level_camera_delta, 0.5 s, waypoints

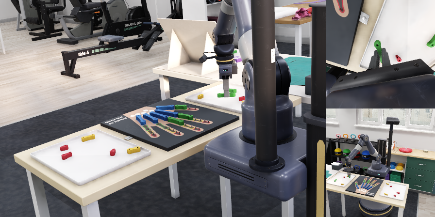R 194 523 1663, 0 100 0, 11 0 99, 10. Base. Camera 1375, -3 32 95, 100 10 0

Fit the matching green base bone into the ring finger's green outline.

R346487383500566500490 B500500500
